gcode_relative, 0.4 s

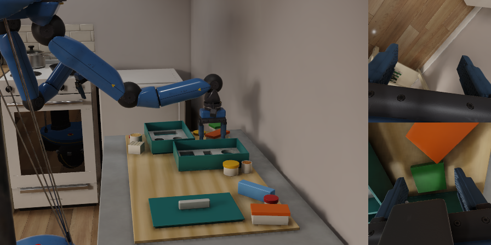R 590 -510 49, 0 0 -100, 87 -49 0, 76. L 497 299 118, 35 7 -93, 93 4 35, 94. Base. Camera -576 -1782 627, 60 75 -28, 78 -63 -1

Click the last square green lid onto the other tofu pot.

T1 G91 G1 X-5.3 Y-5.9 Z-22.0 A0.0 B0.0 C0.0 S36.0
